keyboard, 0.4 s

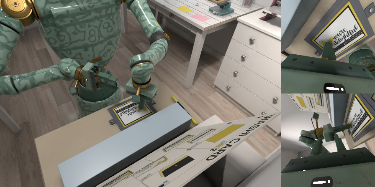R -105 487 510, 94 8 -35, -6 100 5, 40. L 2 589 486, 1 100 -1, -90 1 43, 0. Base. Camera 616, 0 73 69, 100 0 0

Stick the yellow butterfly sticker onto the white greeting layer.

R> a1 r8 w2 k2 q5 l3 L> a1 f5
